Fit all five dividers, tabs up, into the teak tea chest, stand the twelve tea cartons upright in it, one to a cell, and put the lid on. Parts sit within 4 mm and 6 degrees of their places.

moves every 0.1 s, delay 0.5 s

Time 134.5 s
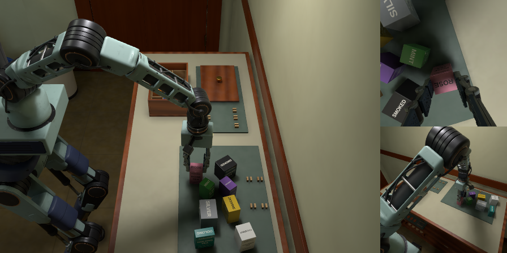C545 R506749451500600500400500509042e437625441

R486470536500521501500
R482479542500522501500
R481486545500523501500
R481492546500523501500
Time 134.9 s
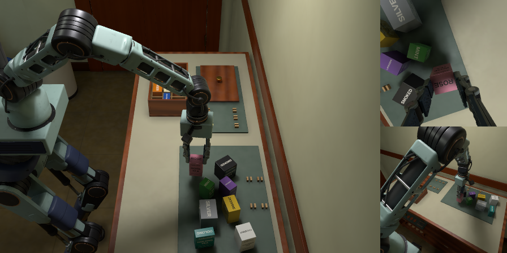C545 R505736453501600500401501512042e432618443

R481496546500523500500
R480498547500523500500
R480499548501523500500
R480500547501523500500e495495520
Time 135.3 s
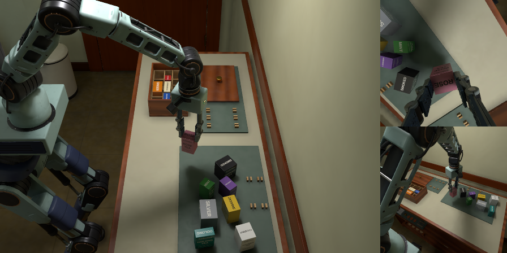C545 R499723468501600499409501541042e424607454

R480500547501523500500
R480500546500523500500
R480501547500523501500
R480501547501523501500
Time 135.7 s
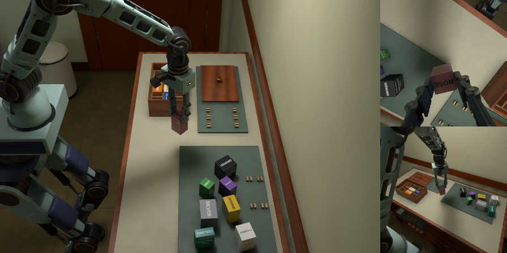C545 R490720489501600499429501570042e420601466

R481502547501522500500
R481503546500521500500
R482506543500516500500
R484509537501509500500
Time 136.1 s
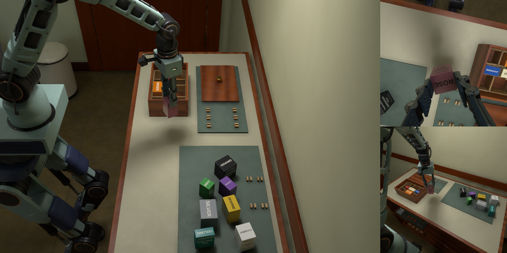C545 R481720509501600499458501591042e417599476

R489510526501504500500
R494510515
R497507507
R499502502
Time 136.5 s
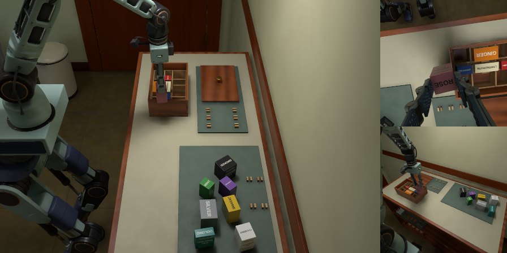C545 R472721530500600499490501600042e416600486

hold
hold
R500509500
R500518500
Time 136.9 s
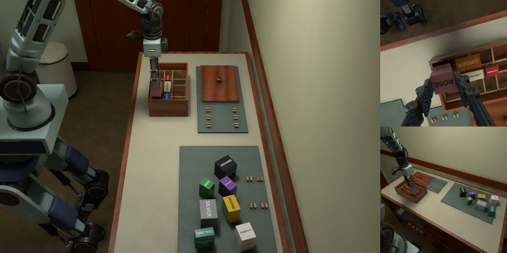C545 R466726542500600499499501600042e417602493

R501521500
R501519500
R500512500
R500505500
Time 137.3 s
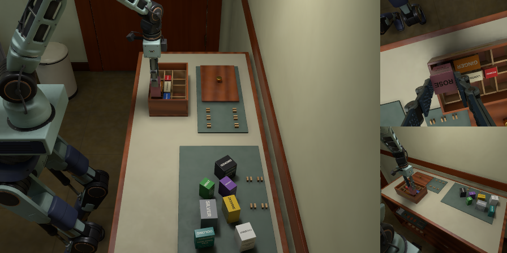C545 R466726543500600500499500600042e418602493

R500505500
R499509500
hold
R500502500
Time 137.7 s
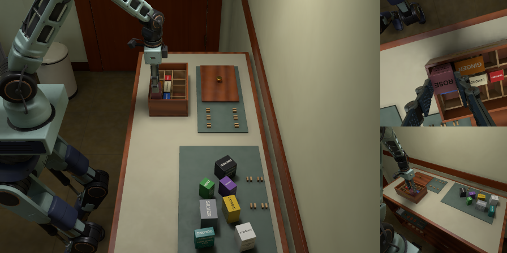C545 R467734543500600500499500600042e422605496

hold
hold
R500504500
R500508500
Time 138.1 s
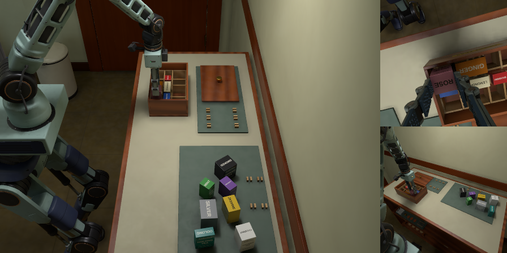C545 R466738543500600500499500600042e423607497

R500508500
R500506500
hold
R500501500500500500510
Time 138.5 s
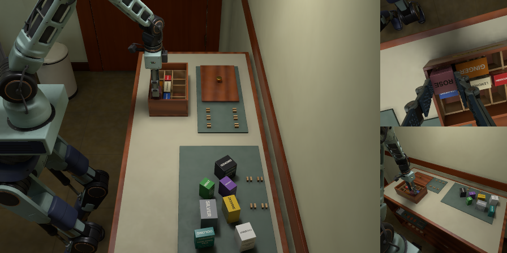C545 R466738543500600500499500600042e423607497

R500500500500500500508
hold
hold
hold
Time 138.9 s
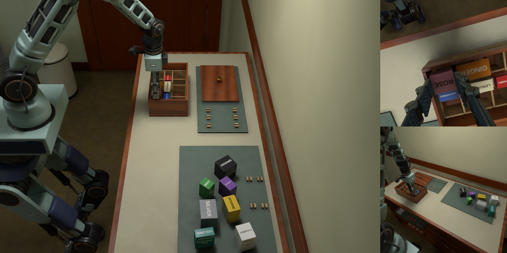C545 R466741543500600500499500600042e425608498

hold
R501491497
R503481492500500500512
R509479479500500499500
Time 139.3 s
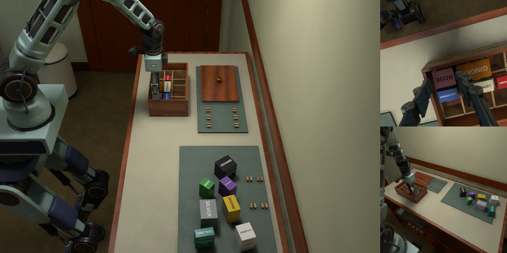C545 R466742543500600500499500600051e425608498

R516484467500499498500
R521489457500499498500e497493473
R523494452500498497500
R524497450500497496500
R523499451500497495500
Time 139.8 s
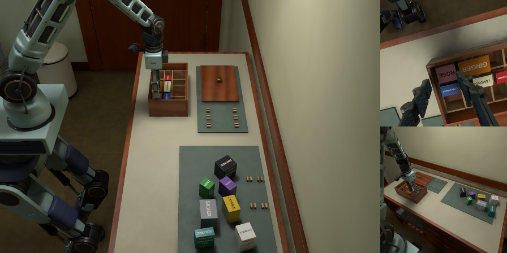C545 R468736540501600500499500600056e423606496

R523501451500497494500
R524501450500497494500
R523502450500497495500
R523502451500498495500
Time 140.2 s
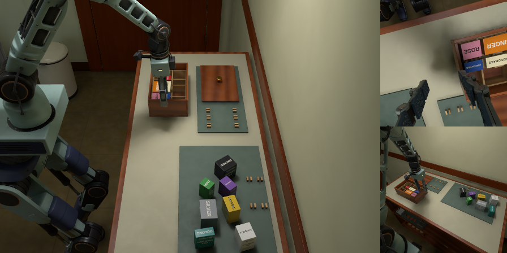C545 R477732521505600500496500600063e421603485

R523502452500498494500
R523501451500497494500
R523501451500497494500
R524501451500497494500
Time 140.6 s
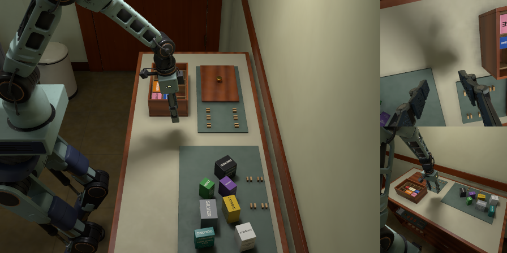C545 R488732499513599501492500600063e420601475

R524501451500497495500
R523501451500497495500
R523502450501497494500
R523502451501497494500
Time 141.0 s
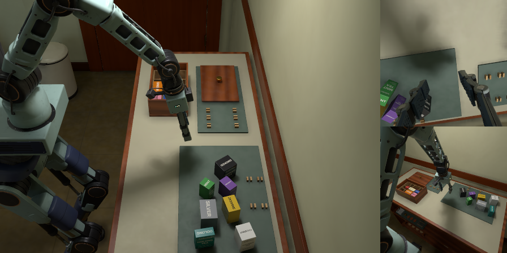C545 R498733478521598503487500599063e422603465

R523501451501498494500
R523501452501498494500e499520462
R523501451501497494500
R524502450501497494500
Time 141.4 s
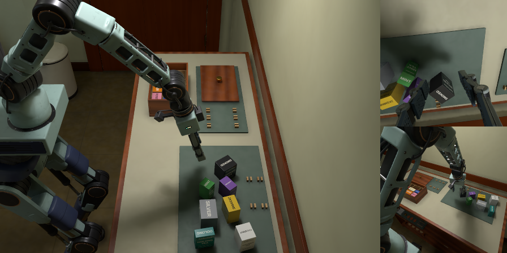C545 R509734456528596505482500598063e424607451

R524502450501497494500
R524502451501498494500
R523503452501498495500
R523505452500498495500
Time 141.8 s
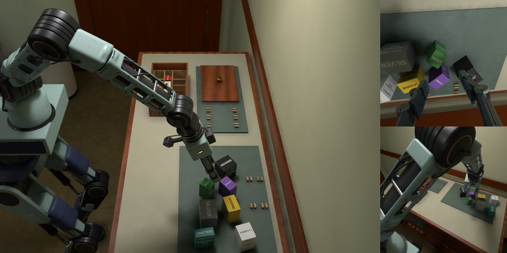C545 R519734435535593508478500598063e424615435

R522508454500499496500
R519510461
R514513473
R508513485
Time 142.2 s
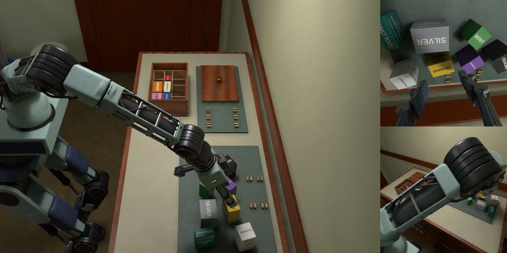C545 R530735413542590511474500597063e424628420

R503508493499500499500
hold
hold
hold
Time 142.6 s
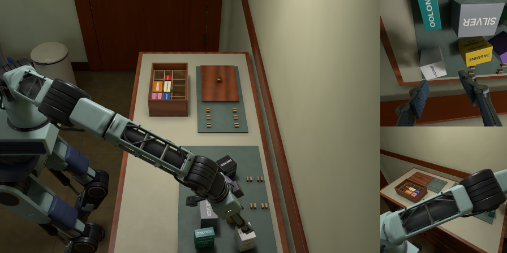C545 R539739394545588513472500596063e428645412

R499509500
R499517500500499500500
R499518500
R500513500
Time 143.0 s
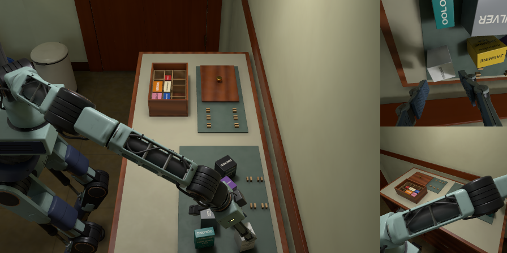C545 R540742392545588513472501596063e430651411

R500507500
hold
hold
R500499500500500500475
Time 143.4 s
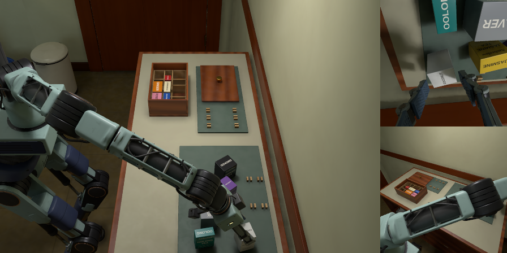C545 R540747392545588513471501596063e430653410

hold
R500500500
hold
hold
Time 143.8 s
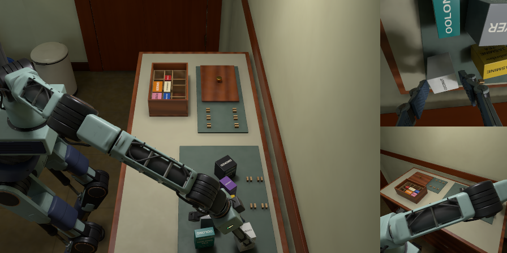C545 R540749392545588513471501596063e431655410

hold
hold
hold
R500491500
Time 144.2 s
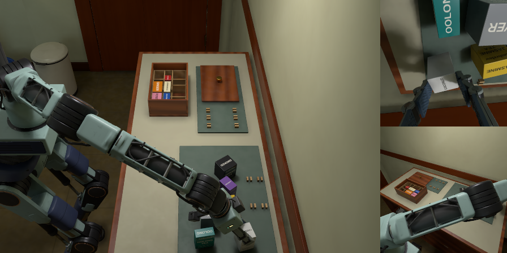C545 R540749392545588513471501596050e431655410

R500481501
R499469503500499500500
R497462508500498500500
R494459517500496501500
R491460527500493501500
